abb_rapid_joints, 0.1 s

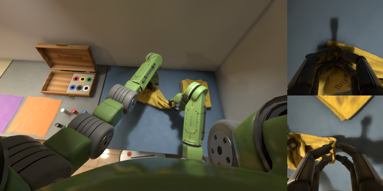R joints 12 -36 38 111 140 131 -89, 359 -223 82, 18 10 -98, -84 -51 -21, 0, tips 19 -8 146, 18 8 145, -18 6 145, -18 -9 146. L joints -33 39 18 26 30 -99 107, 557 -106 21, 0 0 -100, -72 -69 -1, 0, tips 19 9 145, 18 -6 143, -18 -6 144, -18 8 144. Torso joints 736. Base. Head -6 63. Camera 94 -8 783, 45 -4 -89, -10 -100 0
T_ROB_R: MoveAbsJ [12.3,-36.1,38.4,111.1,140.1,131.5,-88.8], vmax, fine, tool0;
T_ROB_R: g_MoveTo 0.0;
T_ROB_R: Set_thumb [18.6,-7.9,145.6];
T_ROB_R: Set_index [18.4,7.6,145.4];
T_ROB_R: Set_middle [-18.4,6.3,145.0];
T_ROB_R: Set_ring [-18.4,-9.2,145.7];
T_ROB_L: MoveAbsJ [-32.6,39.2,17.6,25.5,29.9,-98.8,106.5], vmax, fine, tool0;
T_ROB_L: g_MoveTo 0.0;
T_ROB_L: Set_thumb [18.8,9.1,144.5];
T_ROB_L: Set_index [18.4,-6.0,143.1];
T_ROB_L: Set_middle [-18.4,-6.2,143.6];
T_ROB_L: Set_ring [-18.4,7.6,144.0];
Set_torso [736.1];
Set_base [0.0,0.0,0.0];
Set_head [-5.7,63.0];

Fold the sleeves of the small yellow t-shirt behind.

T_ROB_R: MoveAbsJ [12.0,-35.9,39.8,111.3,139.2,133.0,-88.9], vmax, fine, tool0;
T_ROB_R: Set_thumb [18.7,6.0,138.9];
T_ROB_R: Set_index [18.4,-12.2,134.8];
T_ROB_R: Set_middle [-18.4,-13.2,134.5];
T_ROB_R: Set_ring [-18.4,11.6,135.1];
T_ROB_L: MoveAbsJ [-32.0,34.0,23.2,28.1,32.2,-103.0,107.5], vmax, fine, tool0;
T_ROB_L: g_MoveTo 0.4;
T_ROB_L: Set_thumb [18.6,-12.5,132.4];
T_ROB_L: Set_index [18.4,22.6,125.1];
T_ROB_L: Set_middle [-18.4,23.2,124.5];
T_ROB_L: Set_ring [-18.4,-22.4,125.0];
Set_base [0.1,0.1,0.0];
